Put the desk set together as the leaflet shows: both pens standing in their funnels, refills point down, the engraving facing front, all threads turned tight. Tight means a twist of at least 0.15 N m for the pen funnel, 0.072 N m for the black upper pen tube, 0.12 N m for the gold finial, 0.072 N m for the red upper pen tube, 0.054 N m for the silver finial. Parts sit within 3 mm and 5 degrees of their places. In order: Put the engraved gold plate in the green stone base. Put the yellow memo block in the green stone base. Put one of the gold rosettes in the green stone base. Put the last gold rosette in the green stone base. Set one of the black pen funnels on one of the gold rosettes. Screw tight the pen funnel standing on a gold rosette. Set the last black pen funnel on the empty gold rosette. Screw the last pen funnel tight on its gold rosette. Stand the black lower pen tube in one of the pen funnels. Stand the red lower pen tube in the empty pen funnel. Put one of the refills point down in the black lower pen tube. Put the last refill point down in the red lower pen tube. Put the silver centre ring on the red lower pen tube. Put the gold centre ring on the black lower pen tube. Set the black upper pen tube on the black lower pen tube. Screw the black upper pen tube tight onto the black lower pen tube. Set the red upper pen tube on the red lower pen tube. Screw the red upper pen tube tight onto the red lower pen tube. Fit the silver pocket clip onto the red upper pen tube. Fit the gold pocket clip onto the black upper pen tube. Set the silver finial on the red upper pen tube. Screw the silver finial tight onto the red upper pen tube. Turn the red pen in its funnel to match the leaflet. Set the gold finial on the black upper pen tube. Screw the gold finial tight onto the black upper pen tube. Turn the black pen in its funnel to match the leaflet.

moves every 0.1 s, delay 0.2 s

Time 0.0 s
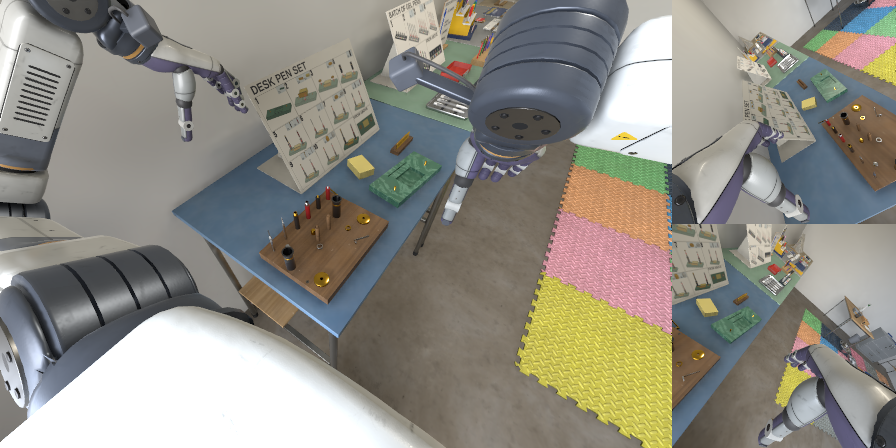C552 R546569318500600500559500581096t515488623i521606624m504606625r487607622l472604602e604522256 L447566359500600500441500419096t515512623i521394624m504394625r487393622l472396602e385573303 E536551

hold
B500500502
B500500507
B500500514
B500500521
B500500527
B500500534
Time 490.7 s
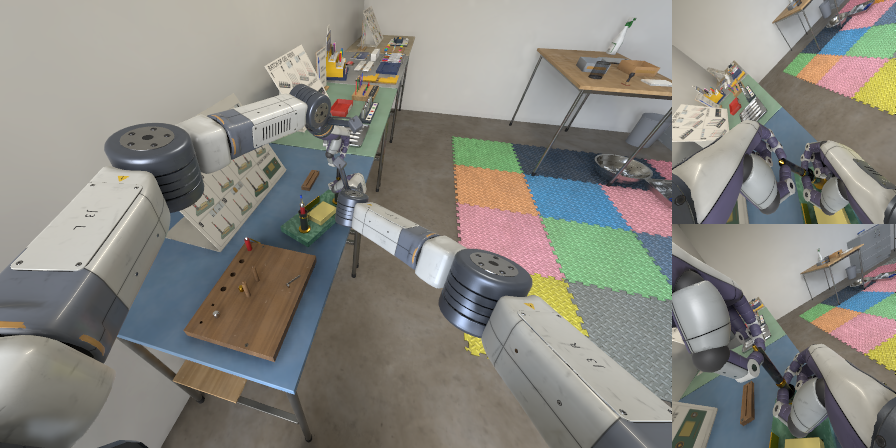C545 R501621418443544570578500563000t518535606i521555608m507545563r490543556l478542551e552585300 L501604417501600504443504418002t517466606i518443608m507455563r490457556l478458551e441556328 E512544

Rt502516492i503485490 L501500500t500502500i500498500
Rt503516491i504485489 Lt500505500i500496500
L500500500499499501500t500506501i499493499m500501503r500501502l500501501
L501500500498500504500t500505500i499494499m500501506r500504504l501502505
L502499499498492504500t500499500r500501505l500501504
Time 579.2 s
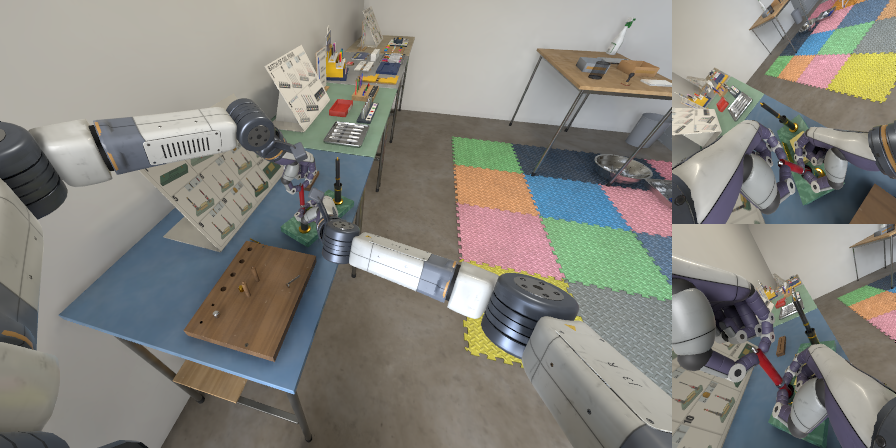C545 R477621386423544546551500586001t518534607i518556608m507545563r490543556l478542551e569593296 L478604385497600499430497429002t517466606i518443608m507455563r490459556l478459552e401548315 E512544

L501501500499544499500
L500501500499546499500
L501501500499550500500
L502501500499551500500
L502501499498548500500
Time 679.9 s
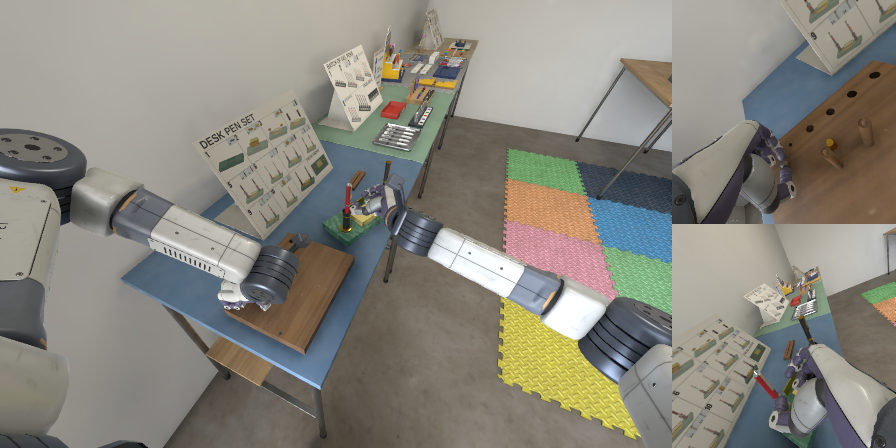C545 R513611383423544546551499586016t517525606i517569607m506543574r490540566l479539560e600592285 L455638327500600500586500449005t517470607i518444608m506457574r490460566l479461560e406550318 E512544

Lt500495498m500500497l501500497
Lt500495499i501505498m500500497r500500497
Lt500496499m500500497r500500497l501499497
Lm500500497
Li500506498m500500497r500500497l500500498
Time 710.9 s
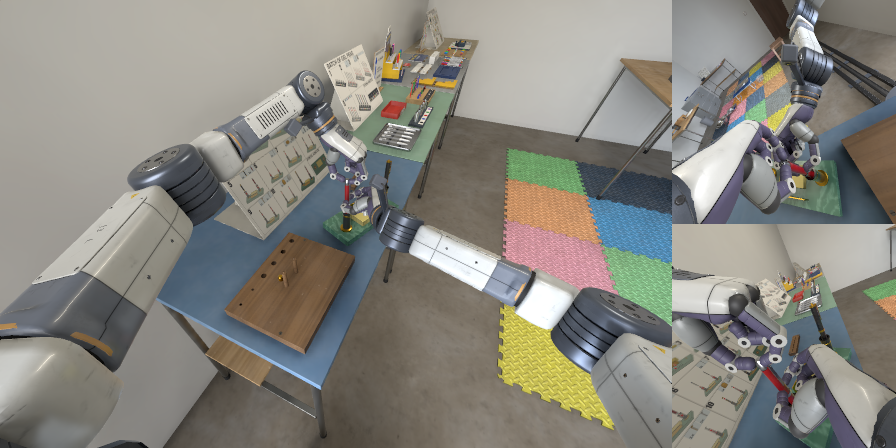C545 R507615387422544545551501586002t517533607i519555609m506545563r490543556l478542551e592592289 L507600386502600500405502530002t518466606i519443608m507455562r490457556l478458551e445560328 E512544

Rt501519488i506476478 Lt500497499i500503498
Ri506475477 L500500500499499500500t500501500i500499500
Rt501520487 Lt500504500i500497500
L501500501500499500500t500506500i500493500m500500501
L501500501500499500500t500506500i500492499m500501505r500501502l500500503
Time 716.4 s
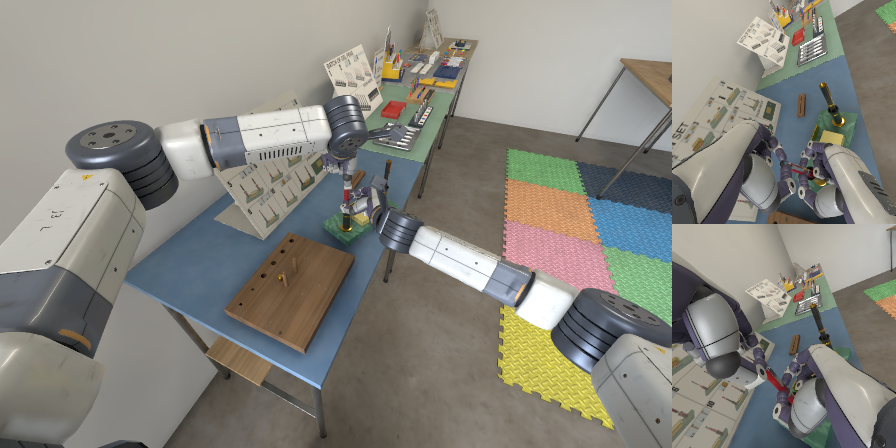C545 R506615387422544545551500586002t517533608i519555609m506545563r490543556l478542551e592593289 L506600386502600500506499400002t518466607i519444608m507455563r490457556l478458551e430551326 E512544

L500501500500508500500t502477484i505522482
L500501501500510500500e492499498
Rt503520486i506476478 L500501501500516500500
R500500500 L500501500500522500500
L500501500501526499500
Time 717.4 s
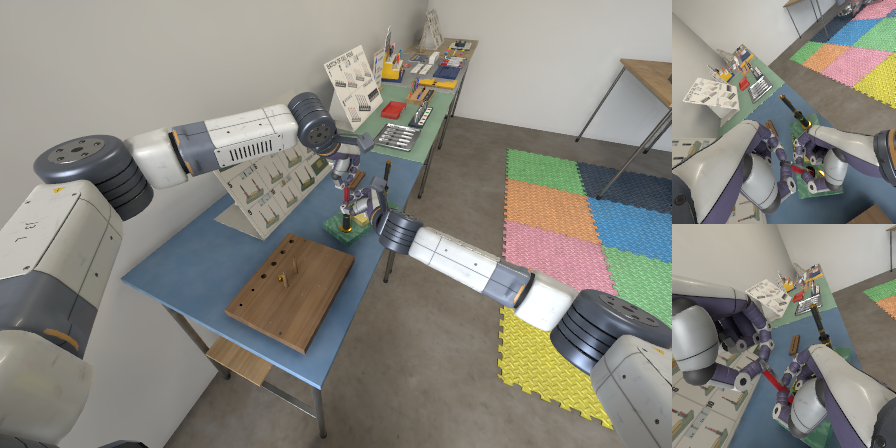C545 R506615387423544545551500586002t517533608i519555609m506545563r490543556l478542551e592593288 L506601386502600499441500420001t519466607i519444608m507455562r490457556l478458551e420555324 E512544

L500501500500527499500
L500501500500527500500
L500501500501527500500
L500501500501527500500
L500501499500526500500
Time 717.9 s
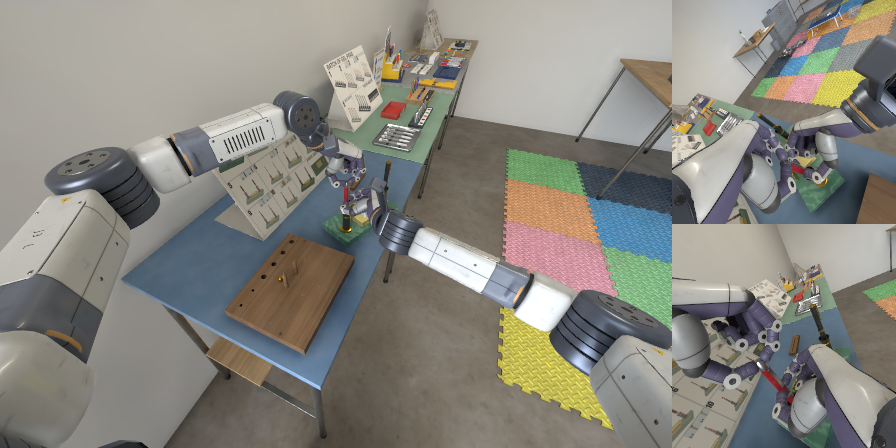C545 R506616387423544546551500586002t517533608i519555608m506545563r490543556l478542551e592593288 L506601386502600499412502453001t519466607i519444608m507455562r490457556l478458551e421559324 E512544

R500500500500500500500t501521485i505476480 L500500500500490500500
hold
hold
hold
hold
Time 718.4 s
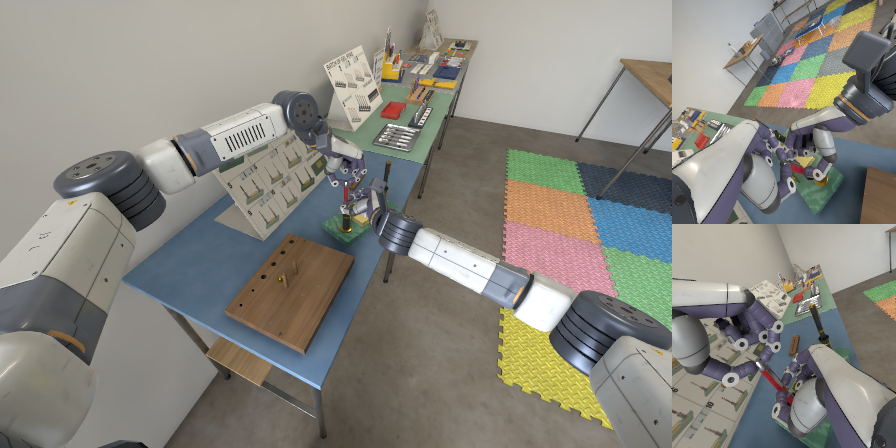C545 R507616387423544546551500586002t518533608i519555609m506545563r490543556l478542551e592594289 L507601386502600500409502459001t518466607i519444608m507455562r490457556l478458551e423561325 E512544

hold
Lt500482488i504519485
L500500500500504500500t499486491i503515489m500499498r500499498l500499499
L501500500500511500500t499489493i503513491m500499499r500499499
L501500499500516500500t499487492i503515490r500500499
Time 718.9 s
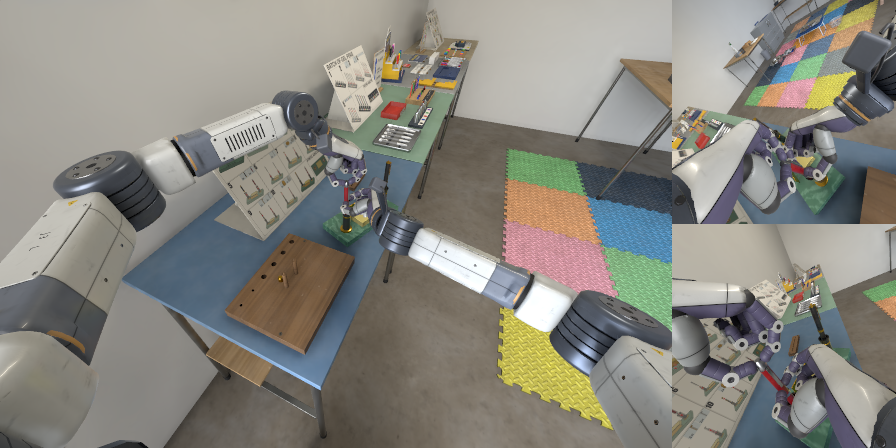C545 R507616387423544546551500586002t518533608i519555609m506545563r490543556l478542551e592594288 L507601386502600500408502461002t518466607i519444608m507455562r490456555l478458551e423561324 E512544

L500500499500517499500t500484490i504517487m500501501r500501501l500501500
L500500499500514499500t500482489i505519486
Lt500479487i505521484
Lt500477485i505522482m500500501l501500501
Rt500522483i505477481
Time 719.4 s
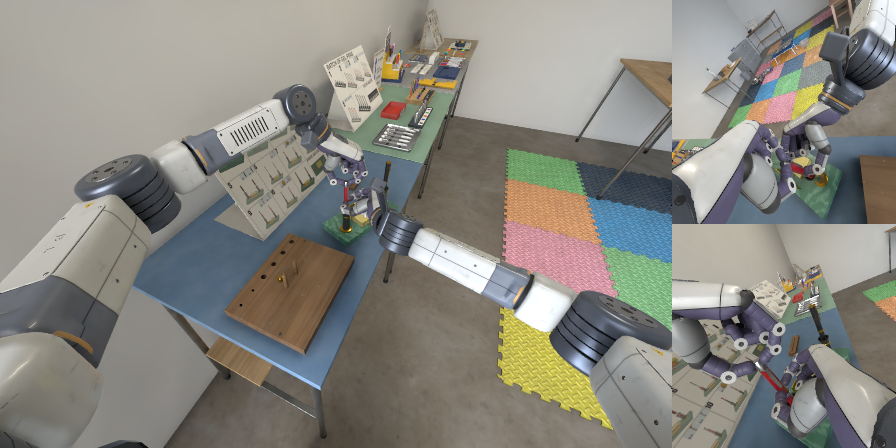C545 R507616387423544546551500586003t518532609i519554608m506545563r490543556l478542551e592594288 L507601386503600499401503483002t519466607i518444608m507455562r490457556l478458550e427563325 E512544

hold
L500500500t500488493i503513492
Lt501500500i500501500m500500499l500500499
Lt500502500i500498500
Lt500505501i500496500
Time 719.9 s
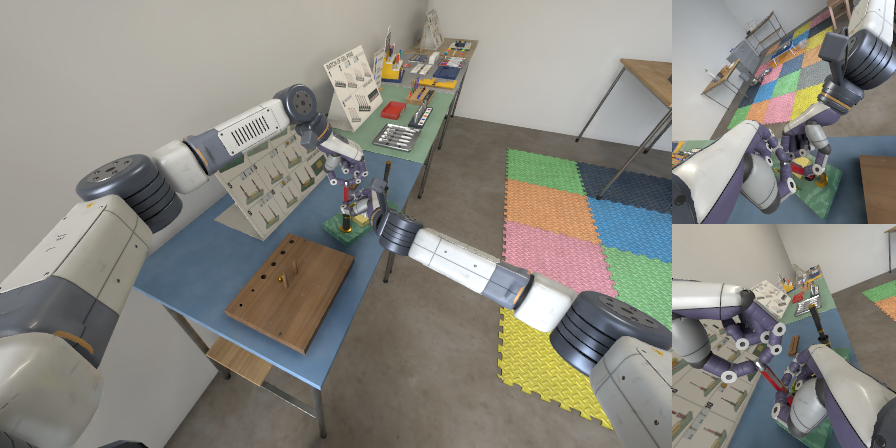C545 R507616387423544546551500586003t518532609i519554608m506545563r490543556l478542551e592594288 L507601386503600499401503483002t519466607i518444609m507455562r490457556l478458551e427563325 E512544

Lt499509500i499490499m500501503r500501502l500501501
Lt499507500m500502507r500501504l500501503
Lt499502499i499494499m499501509r500503505l501502506
Lt500498500i500499500m499501507r500502506l501501504
Lt500497500m500500506r500500504l501501506
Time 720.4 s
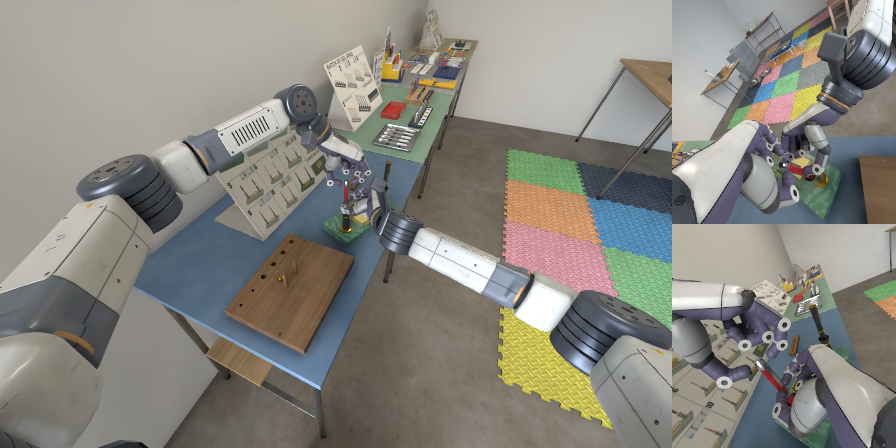C545 R506615387423544546551500586002t517533608i519555609m506545563r490543556l478542551e592593288 L507601386503600499401503483014t518475607i518434608m507457566r490458558l478459552e427563326 E512544

Lm500500504r500500504
Lr500500502l501501503
Lr500500502l500500501
Lr500500502l500500501
Rt500512493i502486491
Rt501500500i500499500
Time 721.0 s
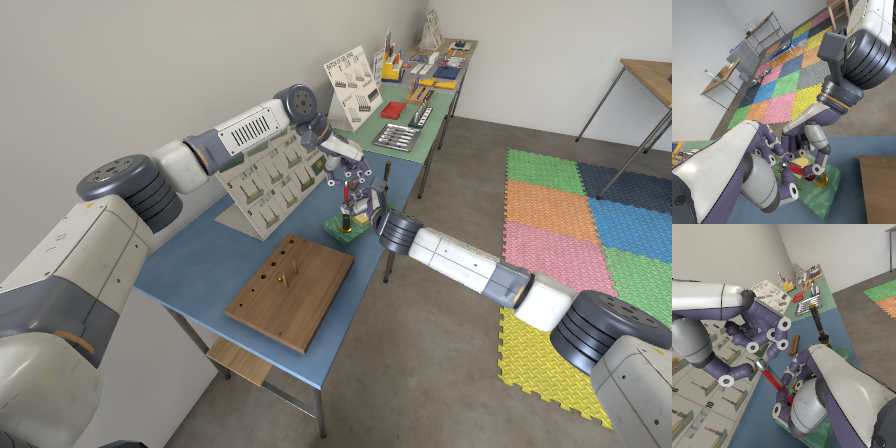C545 R506615387423544546551500586002t517533608i519555609m506545563r490543556l478542551e592593288 L507601386503600499401503483011t518471607i518434608m506457574r490459565l479461559e427563326 E512544

R498500501t500498500i499502500
R498500501t500495500i499504500
Rt499490499i498512499m500499503r500499502l500499501
Rt499488499i498515498m500499506r500496503l500499504
Rt500496499i499510498r500499505l500499503
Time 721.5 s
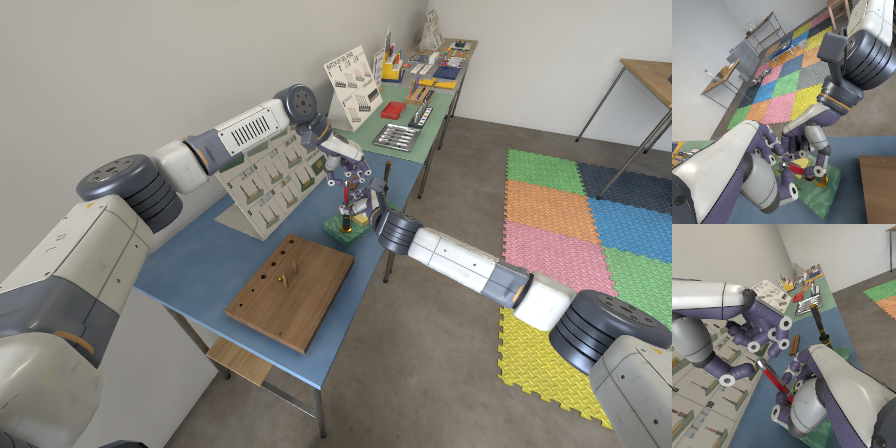C545 R506616387423544546551500586009t517528608i518560610m506545563r490543556l478541551e592593289 L507601386503600499401503483011t518471607i518434608m506457574r490460566l479461560e427563325 E512544

Rt500501499i500503499m500500506r500499504l501499505
Rt500504499i500499500m500500505r500500507l500500503 L500500500501500501500
Rm500499505r500499505l500500503 L499501501501500503500
Rr500500504l500500502 L499501502501503503500
L500500501500508502500
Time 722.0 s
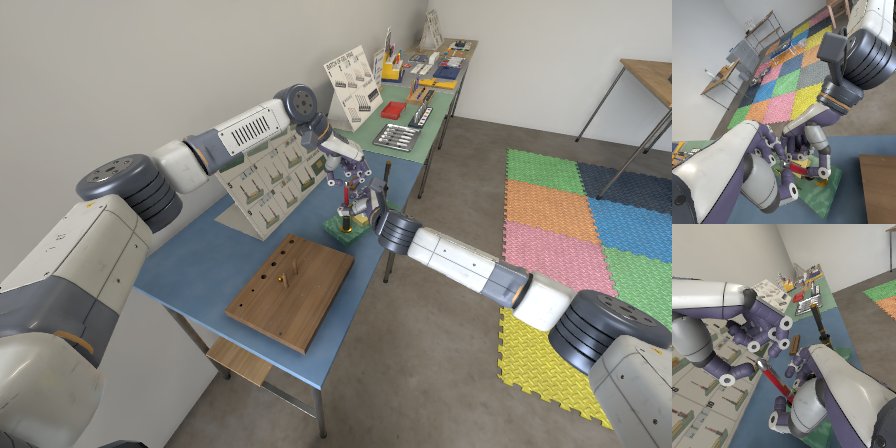C545 R506616387423544546551500586017t517525606i517569608m506544572r490540564l478540557e592593289 L507602386501600500401501483011t518471607i518434608m506457574r490460566l479461560e428563326 E512544

Rr500500501 L501500500500508500500
Rl501499501 L501500500500504500500
hold
hold
Lt500495500i501505500
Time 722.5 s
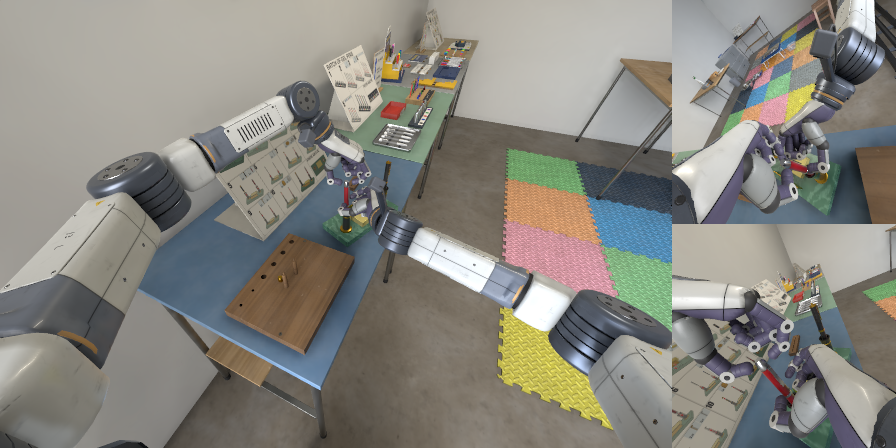C545 R506616387423544546551500586016t517525606i517569608m506543574r490540566l479539559e592593289 L507602387500600500400500492011t518471607i518434608m506457574r490460566l479461560e431563326 E512544

hold
Li500505500
Li500505500
Li500505500
Lt500503500i501505500
Lt500501499i500501499
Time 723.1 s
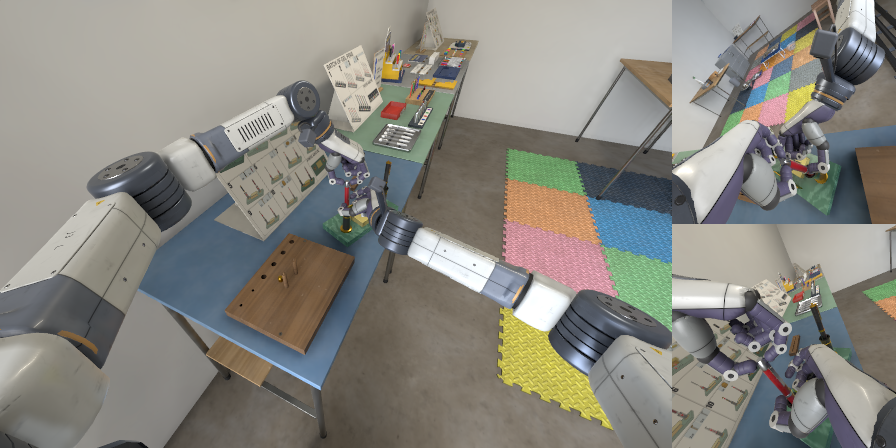C545 R506616387423544546551500586016t517525606i517569608m506543574r490540566l479539559e592593289 L507602387499600500400500492003t518467607i518441608m506457574r490460566l479461560e431563326 E512544

Lt500497497i500502497m500500498r500500498l500500498
Lt500494497i500504496m500500497r500500497
Li501505497m500500497l501500497
Lt500495499i501506498m500500497r500500497
Lt500497499i501504499m500500497r500500497l501499498
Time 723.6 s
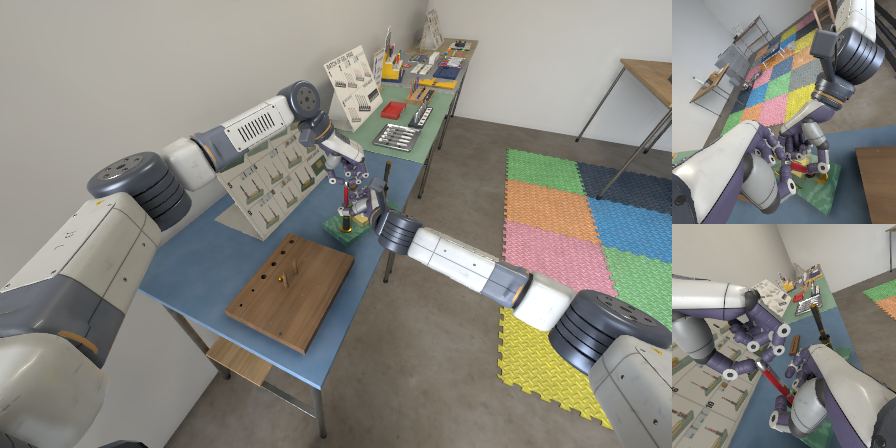C545 R506616387423544546551500586016t517525606i517569608m506543574r490540566l479539559e592593289 L507602387499600500400499492002t518466605i519443607m506457571r490460564l479461558e431563326 E512544

Lt500499500i500503500m500500497l500500498
Lm500500497r500500497l500500498
Lr500499498l500500498
L501501500
L502501499
L503501499
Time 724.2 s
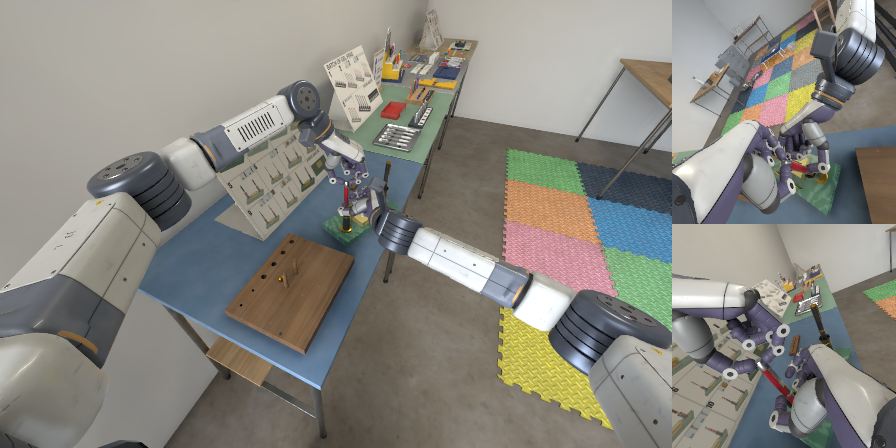C545 R506616387423544546551500586016t517525606i517569608m506543574r490540566l479539559e592593289 L507601387500600500400500492002t518466606i518443608m506456567r490459560l479460554e431563326 E512544

hold
hold
hold
hold
hold
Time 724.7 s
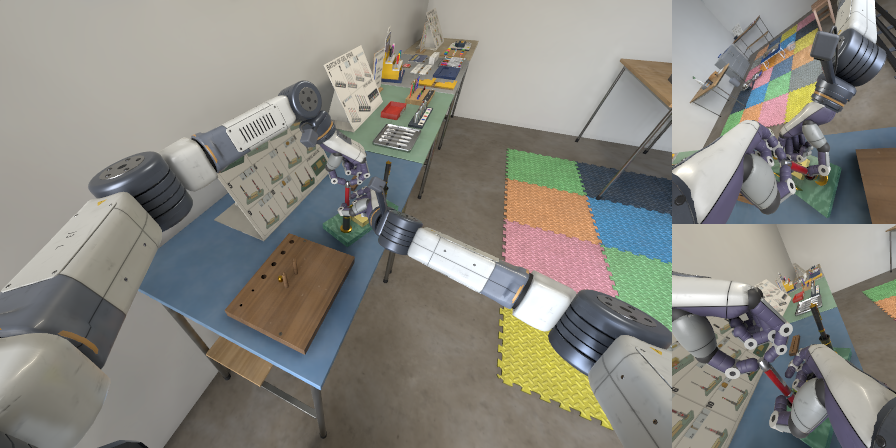C545 R506616387423544546551500586016t517525606i517569608m506543574r490540566l479539559e592593289 L507602386499600500400499492002t518466606i518443608m506457567r490459559l479460554e431563326 E512544

hold
L500500500500497500500e497497500
L500500501500482500500e484493497
L499501501500465500500i501503498
L498501500500458500500
L499501499501457499500t501498499i501504498m500499499l500499500
Re500500500 L500501500501456499500r499499499l500499499e493491498
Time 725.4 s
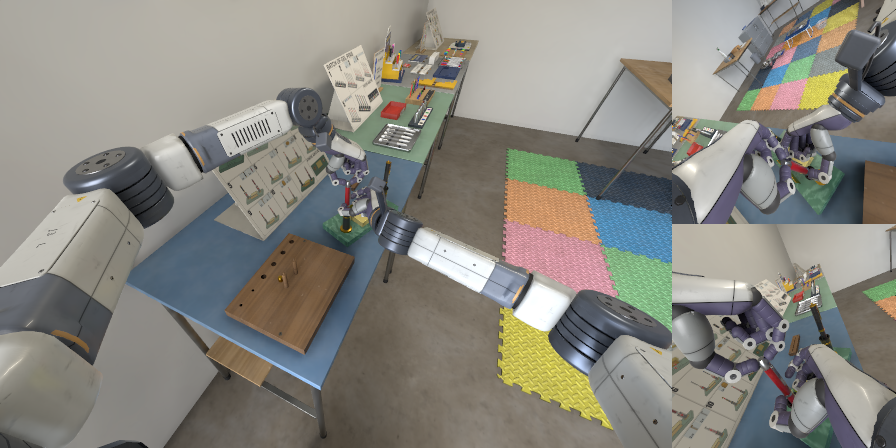C545 R506616387423544546551500586016t517525606i517569608m506543574r490540566l479539559e592594289 L507602387499600500409499459001t517466606i519443608m506457567r490459559l479460554e426560325 E512544

L499501500500455500500t501497498i501505497m500499498r499499498
L500501500500454500500t501496498i501506497m500499497l500499498
L500500500500453500500r500499498
L500500499500451500500r500499498
L500501499500450500500i501506496l500500499e537495507
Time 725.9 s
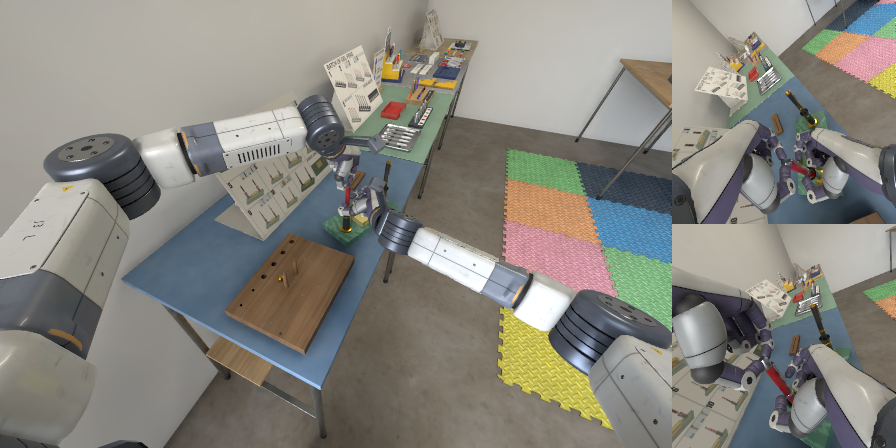C545 R506615387423544546551500586016t517525606i517569608m506543574r490540566l479539559e592593289 L507602386500600500476500403002t518466606i519443608m506455564r490458557l478458552e426554325 E512544

L500501500500450500500
L500500499500450501500
Re500500501 L500501498499451501500e550500501
L501501498499450500500
L501500498499451500500
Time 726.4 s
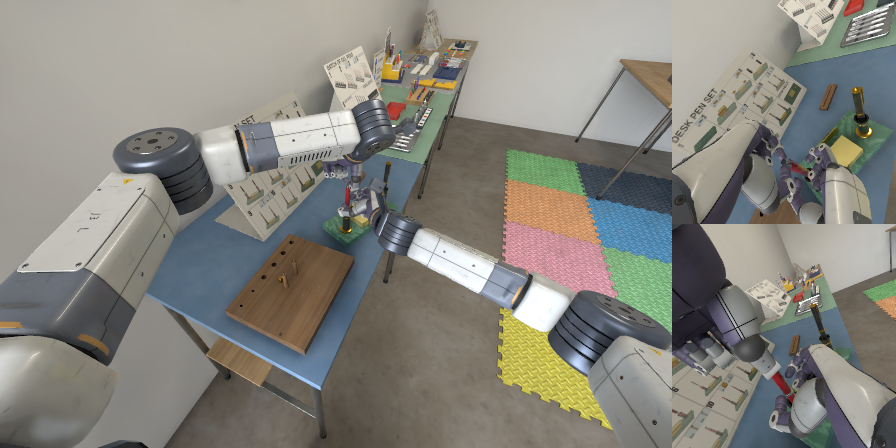C545 R506616387423544546551500586016t517525606i517569608m506543574r490540566l479539559e592594289 L506602386500600501563500422002t518466606i519443608m506455563r490457556l478458551e448554328 E512544

L501501498499453501500
Re500501500 L501501498499459501500e552498488
L501501497499475501500
L500500499500491500500
hold
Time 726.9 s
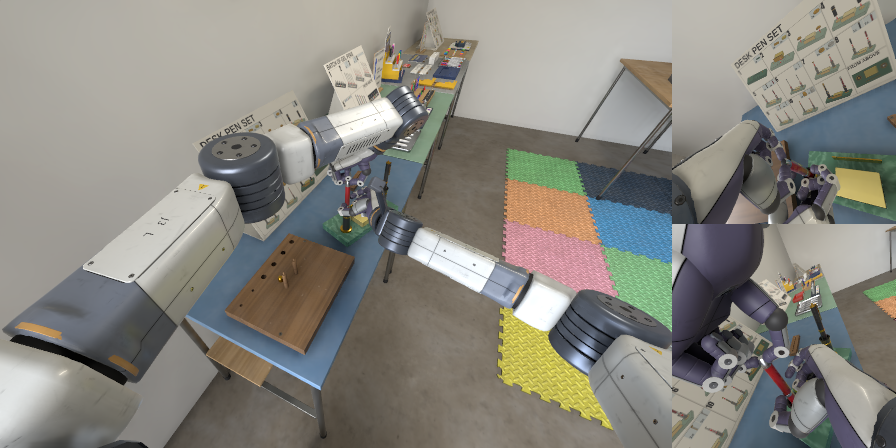C545 R506616387423544546551500586016t517525606i517569608m506543574r490540566l479539559e592593289 L507601385499600500599501485002t518466606i519443607m506455563r490457556l478458551e472554324 E512544

hold
hold
hold
Lt500498499i500503498
Lt499500500i500501500
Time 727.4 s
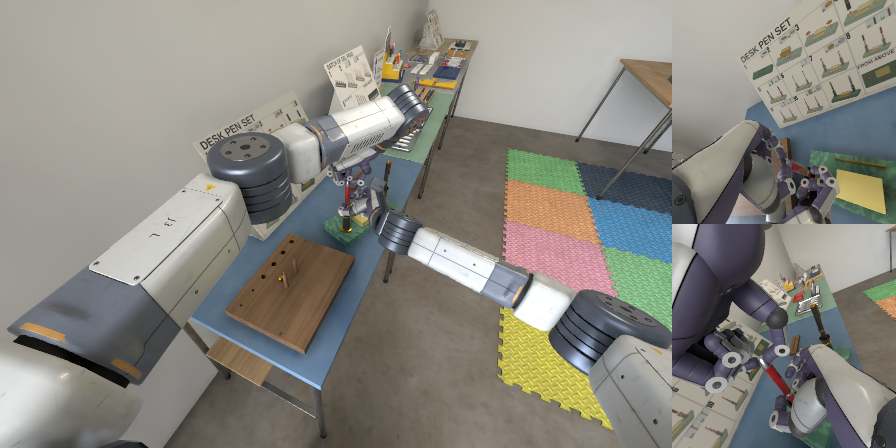C545 R506616387423544546551500586016t517525606i517569608m506543574r490540566l479539559e592593289 L507601385500600501599500487002t518466606i519443607m506455563r490457556l478458551e473554324 E512544

Lt500502500i500498500
Lt500505502i500496500
Lt500508502i499492500m500501503r500501502l500501501
Lt500506501i499492500m500501506r500502504l500500503
Lt500502499i499495500m500502508r500501503l500501503
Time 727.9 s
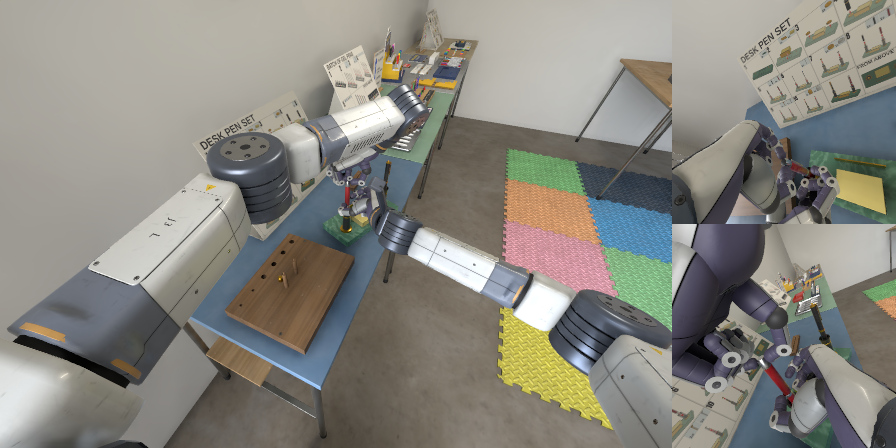C545 R506616387423544546551500586016t517525606i517569608m506543574r490540566l479539559e592593289 L507601385500600501599500487009t517470607i518439608m506455564r490457556l478459551e473554324 E512544

Lt500499499m500501507r500501506l501502506
Lm500500505l501501503
Lr500501505l500500503
Lr500500502l500500502
Lm500500501r500500502l501501503
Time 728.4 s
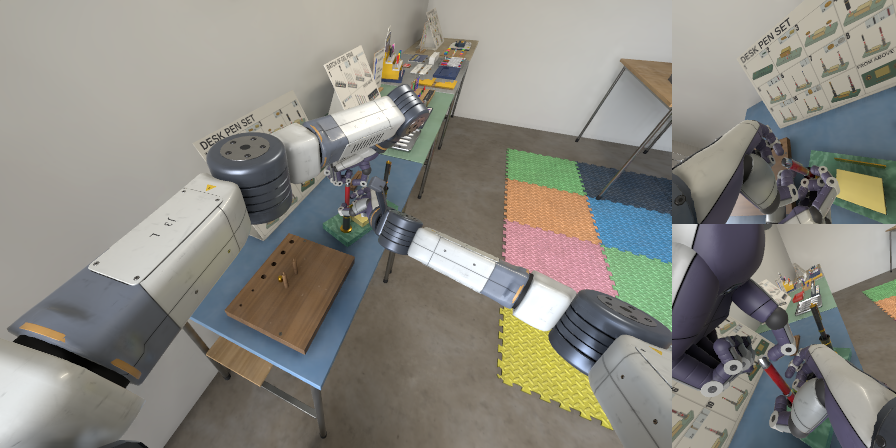C545 R506616387423544546551500586016t517525606i517569608m506543574r490540566l479539559e592593289 L507601385500600501599500487012t517472607i517434608m506456573r490459564l478460557e473554324 E512544

Ll501501502
R504498498 L500494499
R510494494 L499483499e499483500
R516490490 L496482496500503500500e487476502
R521487487 L492492491500510500500e470482507
R522487487 L488504487500515500500e460486508
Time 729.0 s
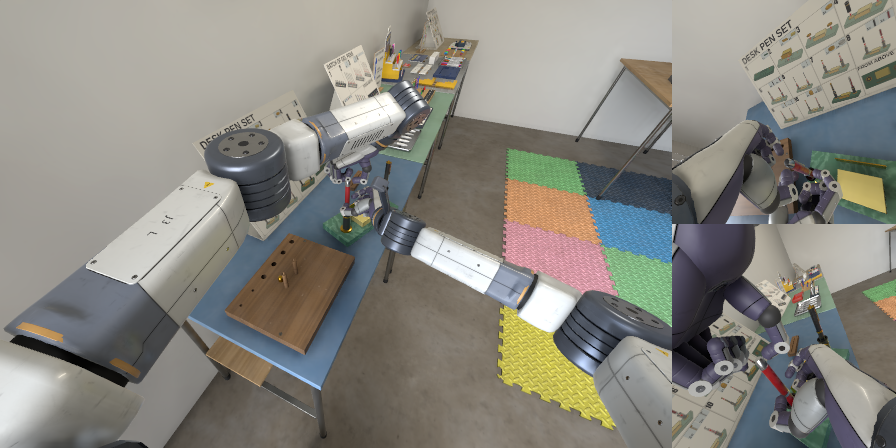C545 R509614385423544546551500586016t517525606i517569608m506543574r490540566l479539559e596592287 L506597385500600501599500486012t517472607i517434608m506457574r490460566l479461559e471548324 E512544

R519489488 L484510485500517500500e457485506
R516492490 L483511483499518500500
R512493493 L483510481499519500500
R507496496 L484511482499519500500
R503498498 L483511483499519500500
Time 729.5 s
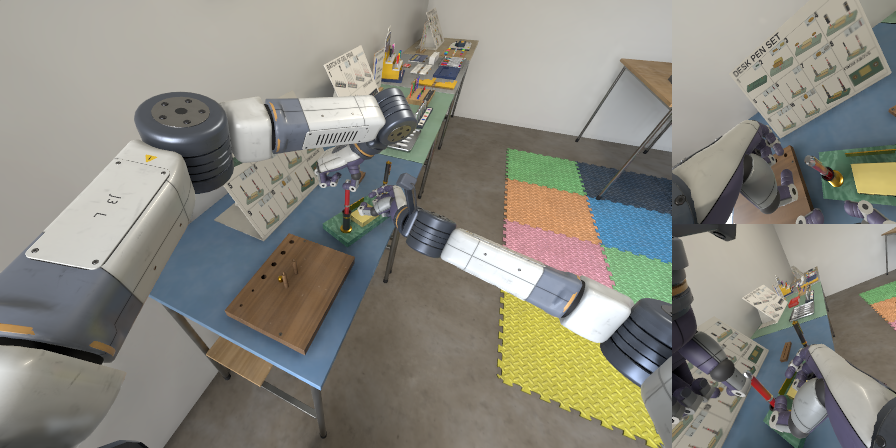C545 R519608379423544546551500586016t517525606i517569608m506543574r490540566l479539559e606589281 L499600377500600501591501458012t517472607i517434608m506457574r490460566l479461559e448543327 E512544

L483511483499519500500
R500500500 L484510483500518500500
L484510482500518500500
L484511482500519500500
L483511483500519500500
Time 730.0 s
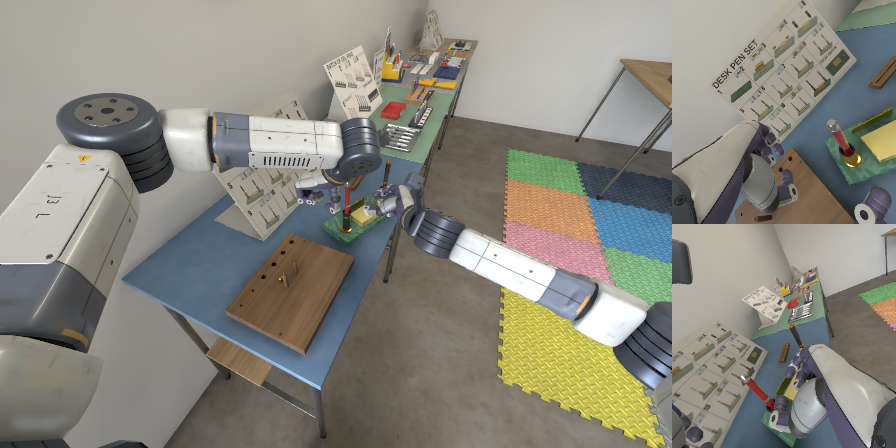C545 R521607378423544546551500586016t517525606i517569608m506543574r490540566l479539559e608589281 L490606367500600501571501429012t517472607i517434608m506457574r490460566l479461559e428543325 E512544

L483511483499518500500
L483511483499518501500
L484511483500519501500
L484510482500519500500
L483510482500518500500
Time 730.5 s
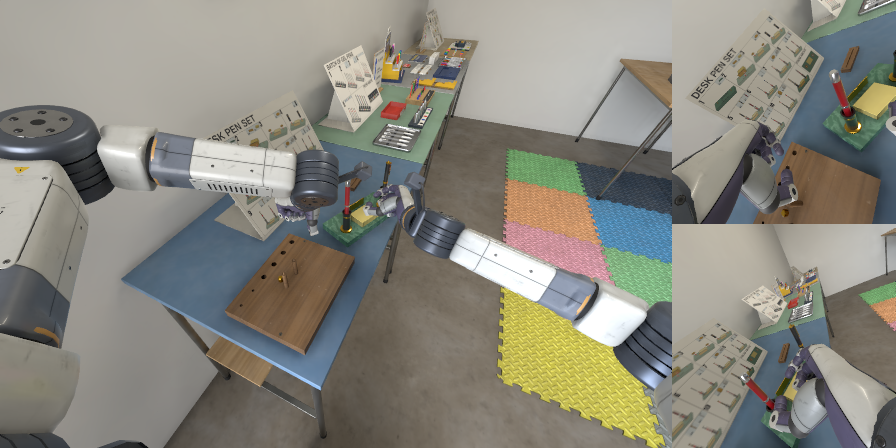C545 R521607378423544546551500586016t517525606i517569608m506543574r490540566l479539559e607589281 L481612358499600500542501409012t517472607i517434608m506457574r490460566l479461559e411546319 E512544

L484511484499518500500
L487510487499519500500e472502482
L489508489500519500500
L491507491500518499500
L490511489500518499500
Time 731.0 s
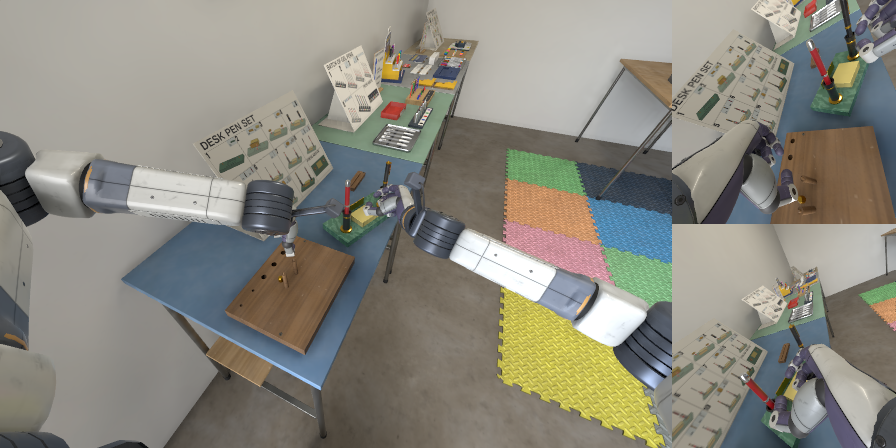C545 R521608378423544546551500586016t517525606i517569608m506543574r490540566l479539559e608589281 L474617350499600500511500401012t517472607i517434608m506457574r490460566l479461559e398548312 E512544

L487517486500518500500
L487521487500516500500
L491521491500514500500
L495517495499512500500
L498512499500508500500
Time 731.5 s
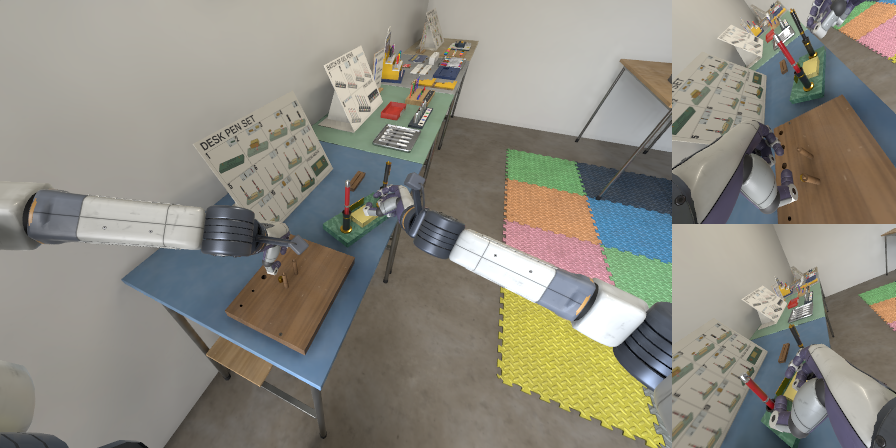C545 R521608378423544546551500586016t517525606i517569608m506543574r490540566l479539559e607589281 L468624344499600501478501402012t517472607i517434608m506457574r490460566l479461559e385552301 E512544

L499508500500505500500
hold
hold
hold
hold
